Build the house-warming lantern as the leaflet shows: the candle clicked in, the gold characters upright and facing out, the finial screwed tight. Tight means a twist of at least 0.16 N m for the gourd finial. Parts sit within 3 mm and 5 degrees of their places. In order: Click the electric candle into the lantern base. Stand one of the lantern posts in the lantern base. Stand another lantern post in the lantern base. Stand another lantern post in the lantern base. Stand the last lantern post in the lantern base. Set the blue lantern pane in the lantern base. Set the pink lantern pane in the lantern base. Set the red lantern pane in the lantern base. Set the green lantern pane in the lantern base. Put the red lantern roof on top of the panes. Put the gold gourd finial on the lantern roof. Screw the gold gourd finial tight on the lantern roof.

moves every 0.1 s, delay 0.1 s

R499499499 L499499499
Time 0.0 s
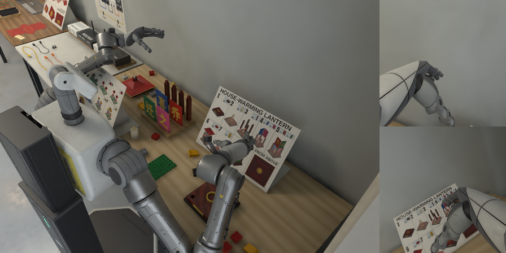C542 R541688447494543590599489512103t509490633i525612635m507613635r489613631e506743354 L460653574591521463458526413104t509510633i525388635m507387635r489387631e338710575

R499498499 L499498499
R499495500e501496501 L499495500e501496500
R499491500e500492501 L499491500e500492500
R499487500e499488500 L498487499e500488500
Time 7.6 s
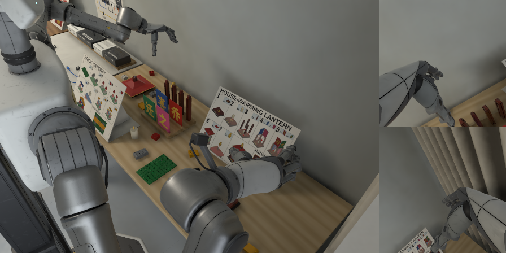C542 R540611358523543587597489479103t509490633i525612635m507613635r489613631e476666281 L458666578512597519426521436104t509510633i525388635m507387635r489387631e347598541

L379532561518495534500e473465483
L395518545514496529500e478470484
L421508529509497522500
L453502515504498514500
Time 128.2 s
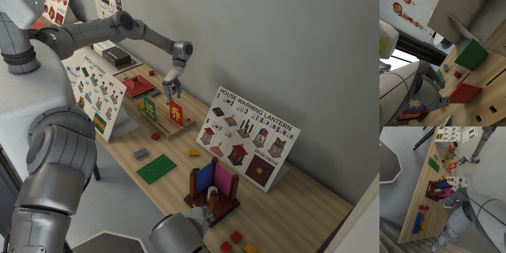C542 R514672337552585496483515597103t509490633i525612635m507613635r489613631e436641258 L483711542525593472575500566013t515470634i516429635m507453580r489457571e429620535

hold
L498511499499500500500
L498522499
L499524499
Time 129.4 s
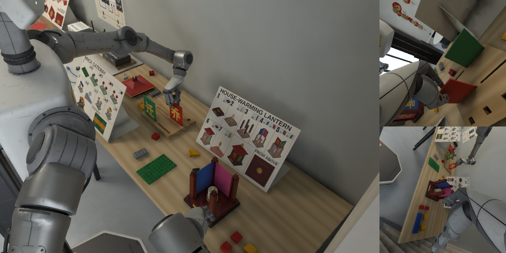C542 R514672337552585496483515597103t509490633i525612635m507613635r489613631e436641258 L483723541524593471575501566002t516463633i517436634m507453580r489457571e432633530

Lt500500501i500500501m500500501r500500501
Lt500501502i500499502m500500501r500500501
Lt499499500i500501500m500500501r500500501
Lt502478492i504522491m500500497r500500497
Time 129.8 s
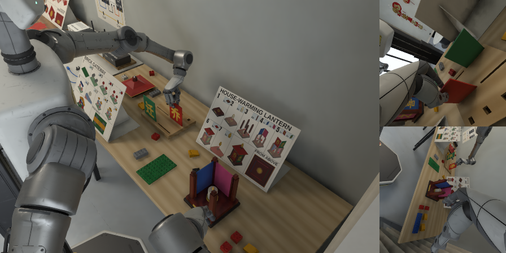C542 R514672337552585496483515597103t509490633i525612635m507613635r489613631e436641258 L483723541525593471575500566002t516463634i517437635m507453580r489456571e432633530

Lt505463482i507535481
Lt499501501i498498501m500500501r500500501
Lt501487495i498512494m500500499r500499500
Lt503473487i504526486m500500497r500499497
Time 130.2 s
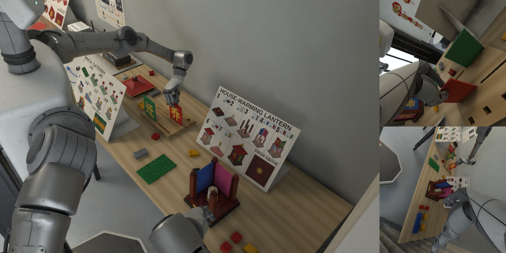C542 R514672337552585496483515597103t509490633i525612635m507613635r489613631e436641258 L483723541525593471575500566000t517458633i519442634m507453579r489456570e432633530

Lt504466481i506532480r500500497
Lt505465481i507532481m500500497r500500497
Lt504466481m500500497r500500497
Lt504466482m500500497
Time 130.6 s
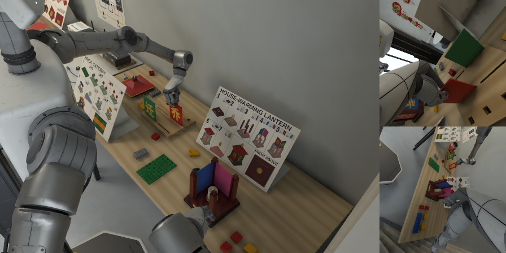C542 R514672337552585496483515597103t509490633i525612635m507613635r489613631e436641258 L483723541524593471575500566000t518456632i518443633m507453575r489456566e432633530

Lt504466482m500500497r500499497
L499498500t504466482m500500497r500499497
L499490500t504466481m500500497
L499480499t504466481m500500497r500499497
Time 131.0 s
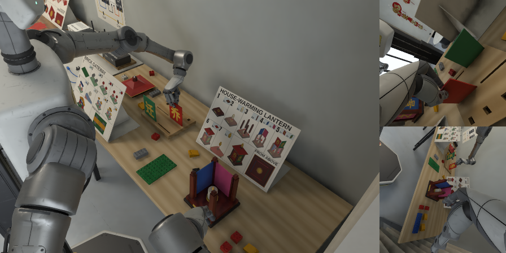C542 R514672337552585496483515597103t509490633i525612635m507613635r489613631e436641258 L483723541524593471575501566000t518456633i518443633m507453572r489455563e432633530

L499470498t504466481m500499497
L499464496t504466481
L501459489500500501500t504466481
L503457480t504466481e497460509
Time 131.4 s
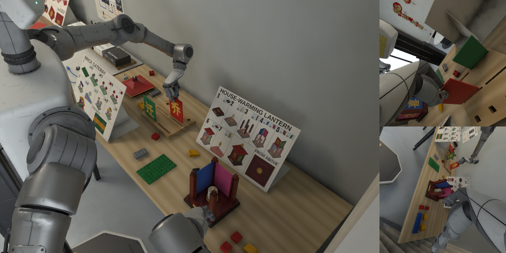C542 R514672337552585496483515597103t509490633i525612635m507613635r489613631e436641258 L484710540525593472575500566000t518456632i518443633m507451568r489454560e428617536

L506458470t504466481e500459506
L508461462499501501500t504466481i507532480
L509466456499501502500t504466481
L510471453t503466481
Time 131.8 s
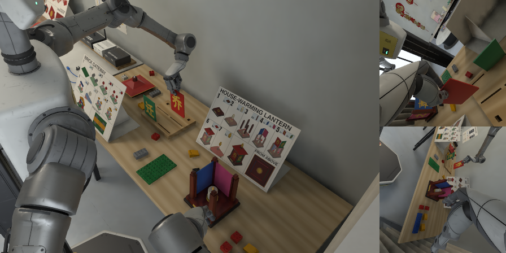C542 R514672337552585496483515597103t509490633i525612635m507613635r489613631e436641258 L486695529524593472575500566000t518456632i518443633m507451568r489454560e427604538

L511476451t503466481
L512478450499501501500t503466481
L511481449499501502500t503466481
L512483447t503466481e518488488
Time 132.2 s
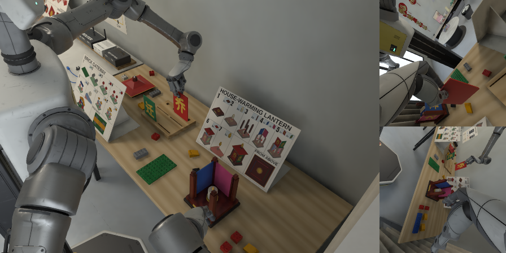C542 R514672337552585496483515597103t509490633i525612635m507613635r489613631e436641258 L491685510522594473576501565000t518456632i518443633m507451568r489454560e429595536

L512486447499500501500t503466481e520488486
L512487447t503466482e522493485
L512488447499500501500t503466482e522495484
L511489447499501501500t503466482
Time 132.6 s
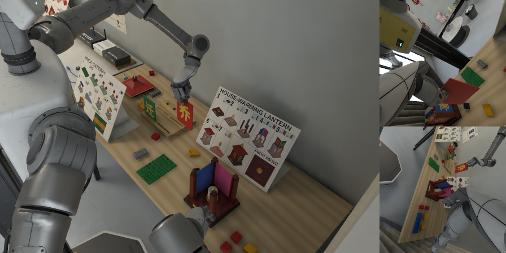C542 R514672337552585496483515597103t509490633i525612635m507613635r489613631e436641258 L497679488520594472576503565000t518456632i518443633m507451568r489454560e437589531

L511491447500501501500t503466481
L512492447t503466481
L512492447499500501500t503466482
L511493447t503466482
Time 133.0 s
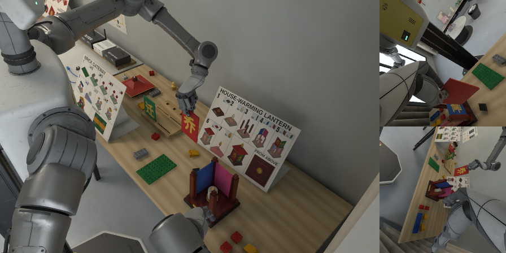C542 R514672337552585496483515597103t509490633i525612635m507613635r489613631e436641258 L503675462518595473577504564000t518456632i518443633m507451568r489454560e450588520

L511494447t503466482
L511495447500501500500t503466482e527499468
L512495447500501501500t503466482
L512497448t503466482
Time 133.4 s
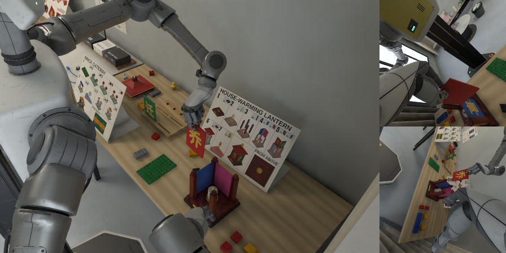C542 R514672337552585496483515597103t509490633i525612635m507613635r489613631e436641258 L508673440516595473577506563000t518456633i518443633m507451568r489454560e461588507

L510498453t503466482
L508498458499500500500t503466482
L507499465t503466482
L506500471500500500500t503466482
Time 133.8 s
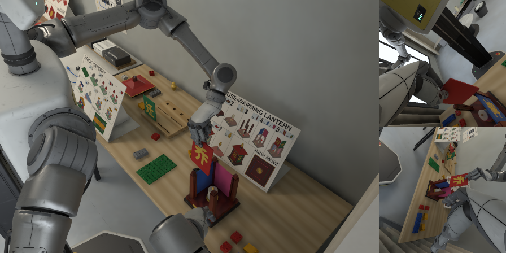C542 R514672337552585496483515597103t509490633i525612635m507613635r489613631e436641258 L513672420514595472577507563000t518456633i518443633m507451568r489454560e469590495

L504501479500500500500t503466482
L502501485t502467482
L500500492t502467482
L499499498t502466482
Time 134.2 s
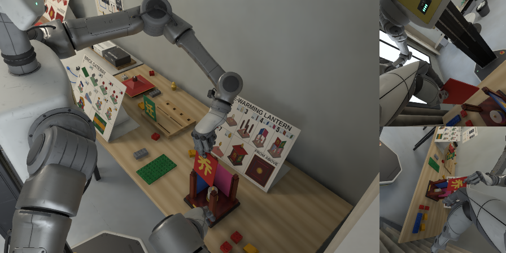C542 R514672337552585496483515597103t509490633i525612635m507613635r489613631e436641258 L515673412513595472577507563000t518456633i518443633m507451568r489454560e471592490

Lt502466482
Lt502466482
Lt502467482
Lt502467482
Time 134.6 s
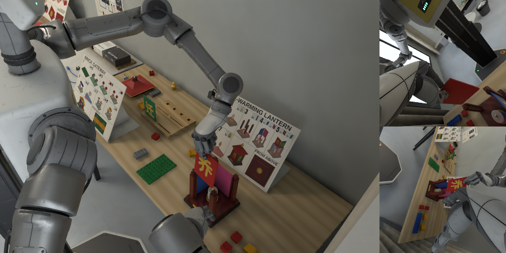C542 R514672337552585496483515597103t509490633i525612635m507613635r489613631e436641258 L516673411514595472577507563000t518456633i518443633m507451568r489454560e472592489

Lt502466482
Lt502466482
L498499501t502466482
L498499502t502467482
Lt502467482
Lt502467482
Lt502466482
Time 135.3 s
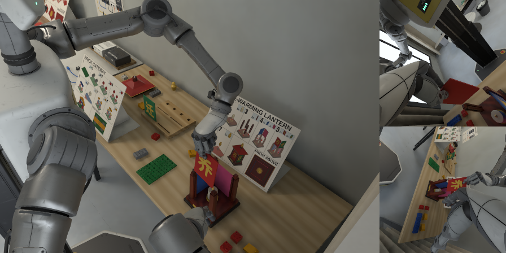C542 R514672337552585496483515597103t509490633i525612635m507613635r489613631e436641258 L516673412514595472577507563000t518456633i518443633m507451568r489454560e471592490

Lt502466482
L498500500501500499500t502467482
L498502499503500498500t502467482
L498504499t502467482
L498505499502500499500t502466482
L498505500t502467482
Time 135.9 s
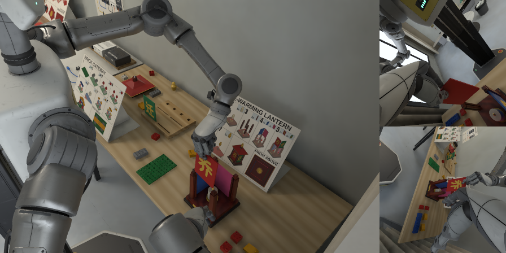C542 R514672337552585496483515597103t509490633i525612635m507613635r489613631e436641258 L515674411515596475577504563000t518456633i518443633m507451568r489454560e472591489

L498505500t501467482
L498506501t501467482
L499507500t501467482
L499507499t501467482
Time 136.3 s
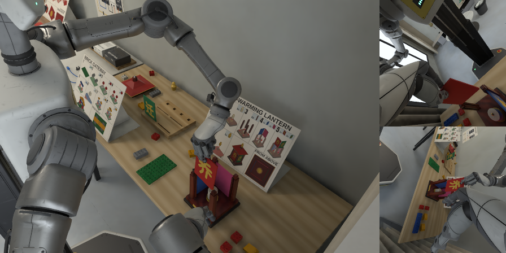C542 R514672337552585496483515597103t509490633i525612635m507613635r489613631e436641258 L515677411516596476577503563000t518456633i518443633m507451568r489454560e472592488

L499507499t501467482
L499507499t501467482
L499506499t501467482
L499505500t501467482
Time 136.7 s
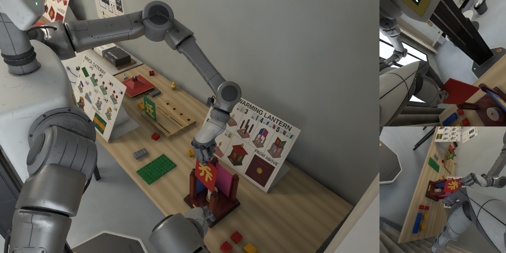C542 R514672337552585496483515597103t509490633i525612635m507613635r489613631e436641258 L516681411516596476577504563000t518456633i518443633m507451568r489454560e473595487

L499505501t501467482
L497505503498500499500t501467482
L495504506497500497500t501467482e496503510
L494502507497500497500t501467482e495502512
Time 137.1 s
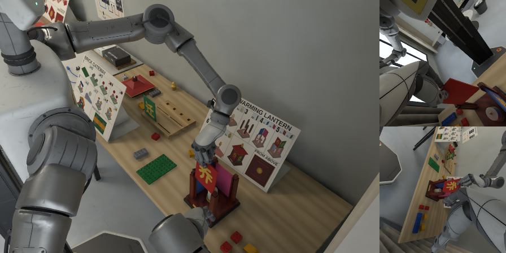C542 R514672337552585496483515597103t509490633i525612635m507613635r489613631e436641258 L516684411516595474577504563000t518456633i518443633m507451568r489454560e472598489

L492501505497500497500t501467482i507533480e496501509
L493501503497500498500t501467482e497502507
L496500502498500499500t501467482e498504505
L499499502t501466482
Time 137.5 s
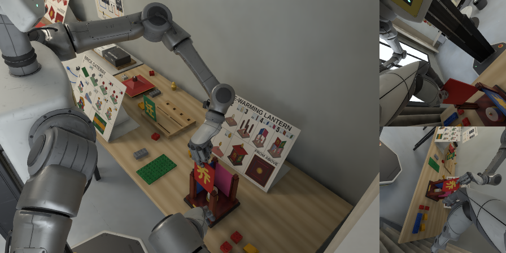C542 R514672337552585496483515597103t509490633i525612635m507613635r489613631e436641258 L514685413520594471578503563000t518456633i518443634m507451568r489454560e471598492

Lt501466481
Lt501466481
Lt501466481
Lt501466481
L498503501t501466481
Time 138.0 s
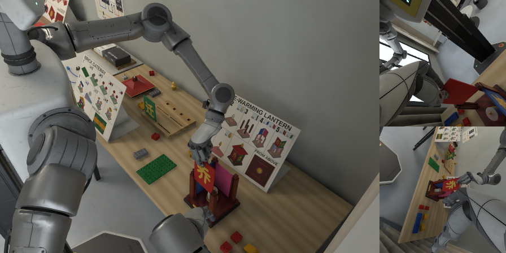C542 R514672337552585496483515597103t509490633i525612635m507613635r489613631e436641258 L514685413520593470578504563000t518456633i518443634m507451568r489454560e470598493

L498509501500499499500t500466481
L498517501t500466481
L498524501t500466481i507533479
L499531500t500466481
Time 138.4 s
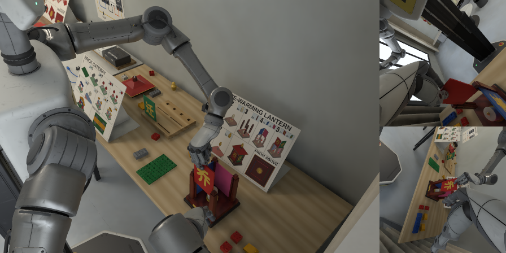C542 R514672337552585496483515597103t509490633i525612635m507613635r489613631e436641258 L514690413521593470577503564000t518456633i518443634m507451568r489454560e470601493

L499536500t500467481
L499537500t500467481
L498534500t500467482
L498529501t500467482
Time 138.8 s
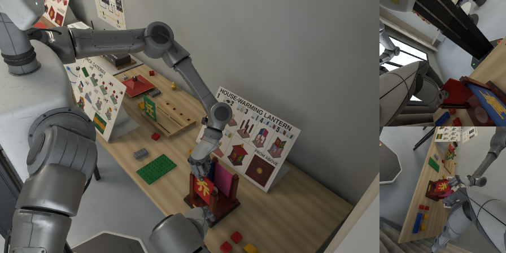C542 R514672337552585496483515597103t509490633i525612635m507613635r489613631e436641258 L514705413520593470577504564000t518457632i518443634m507451568r489454560e471613491

L498523501t500467482
L498517500t500466482
L498512500t500466482
L499508500t500466482
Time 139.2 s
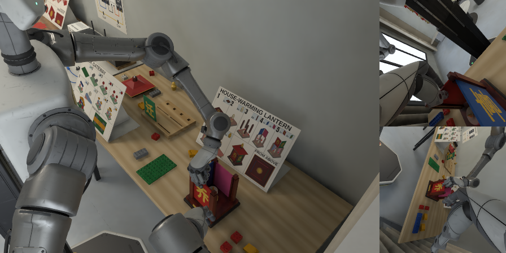C542 R514672337552585496483515597103t509490633i525612635m507613635r489613631e436641258 L514715413521593470577504564000t518457632i518443634m507451568r489454560e471621488

Lt500466482
Lt500467482
Lt500466482
Lt500466482
Lt499482493i503518492
Lt500501500i500501500
Li500499500
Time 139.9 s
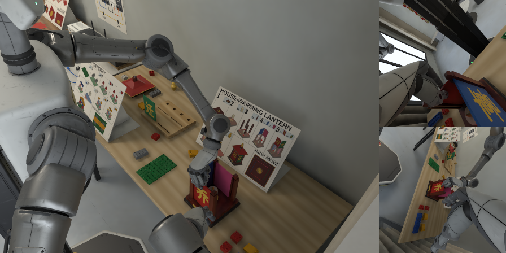C542 R514672337552585496483515597103t509490633i525612635m507613635r489613631e436641258 L514716413521593470577503564000t517457633i519443634m507451568r489454560e470623488

hold
Lt500500499i500499499
hold
L498494501t499503500i499497500
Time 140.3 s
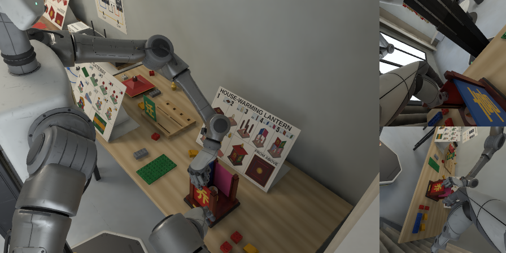C542 R514672337552585496483515597103t509490633i525612635m507613635r489613631e436641258 L514717413521593470577503564000t517459633i518441634m507451568r489454560e470623488

L498485501t499508501i498492501m500500502r500502504
L498474502t499508502i498490502m500501508r500501506
L497467504499500500500i499493501m500501505r500501506
L492465513499500499500t499505501i499495501m500501508r500501506e495471519
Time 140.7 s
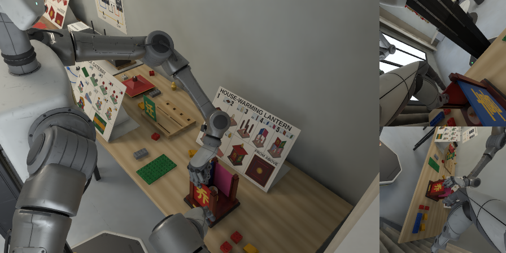C542 R514672337552585496483515597103t509490633i525612635m507613635r489613631e436641258 L514709414521593470577503564008t516466634i517432635m507452572r489455565e470616491

L486466526498500499500m500500506r500501505e488471530
L481469538498500499500r500501504e481473538
L478475545498500499500i500499500e476479541
L476480549498500499500m500500501r500500501e471483543
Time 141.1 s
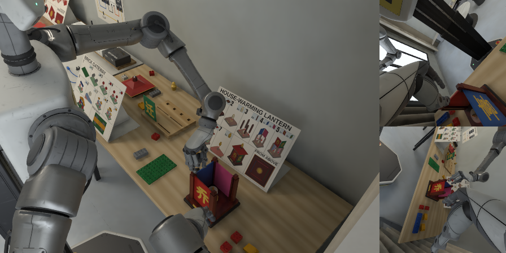C542 R514672337552585496483515597103t509490633i525612635m507613635r489613631e436641258 L509697423523592469577503564013t515470634i516429636m507453579r489456570e466606502

L475484551498500499500e468486540
L474488551498500499500e465488539
L475491551498500499500e464490536
L474493551499500499500
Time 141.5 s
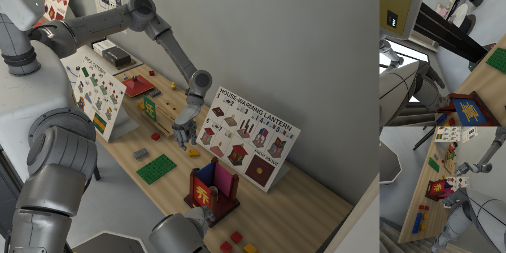C542 R514672337552585496483515597103t509490633i525612635m507613635r489613631e436641258 L498689446526590466576502564013t515470634i516428636m507453580r489456571e448598523

L474495552499500499500
L474496552499500499500
L474497553499500499500
L474499553499500499500
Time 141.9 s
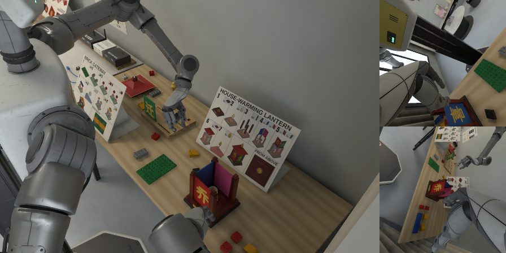C542 R514672337552585496483515597103t509490633i525612635m507613635r489613631e436641258 L488687468529589464576502565013t515470634i516428636m507453580r489456571e431595536

L474500553498500499500
L474501552e465498515
L474502552499500499500e468497512
L474504552499499499500e468501511
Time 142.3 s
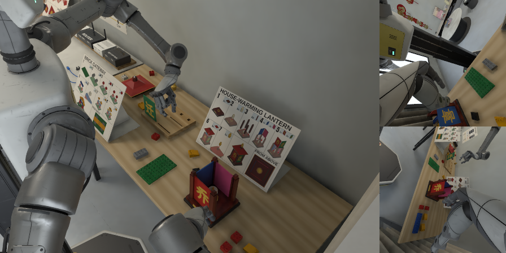C542 R514672337552585496483515597103t509490633i525612635m507613635r489613631e436641258 L479687487530588462576502565013t515470634i516428636m507453580r489456571e418595541

L474505553499499499500e471501509
L474507552499500499500
L475508552499500498500
L475510551499500498500
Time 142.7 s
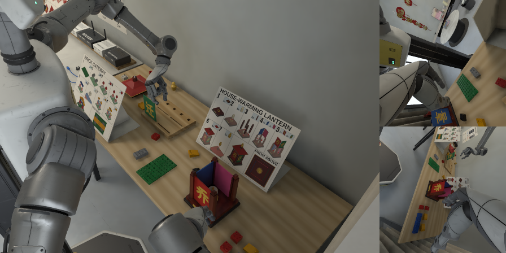C542 R514672337552585496483515597103t509490633i525612635m507613635r489613631e436641258 L469688508533586461576501565013t515470634i516428636m507453580r489456571e405595545

L475512551499500499500
L475515550499500499500
L476518548499500499500e493515502
L478521545499499498500e498517502
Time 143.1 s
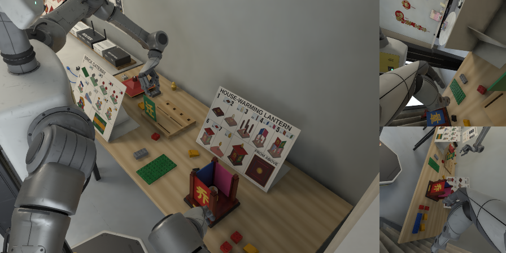C542 R513672338552585496483515597103t509490633i525612635m507613635r489613631e436641258 L457694532535584458576501566013t515470634i516428636m507453580r489456571e396601547

L480523540
L484525532500500499500
L489525523
L493524514501500499500
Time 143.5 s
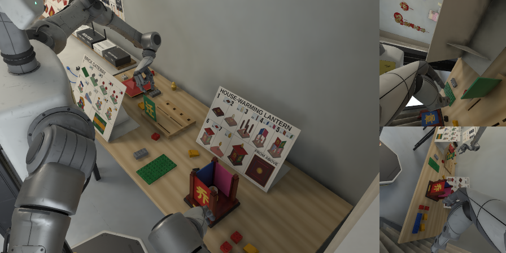C542 R513672338552585496483515597103t509490633i525612635m507613635r489613631e436641258 L450704548537582457575501566013t515470634i516428636m507453580r489456571e397611547

L496520506
L498514502
L499506500500500500500
hold
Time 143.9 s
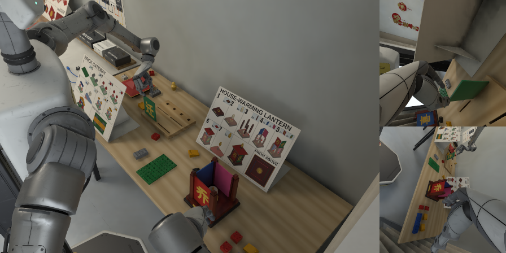C542 R513672338552585496483515597103t509490633i525612635m507613635r489613631e436641258 L449711551538582457575500566013t515470634i516428636m507453580r489456571e399616546

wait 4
L500499499
hold
hold
hold
L499511499
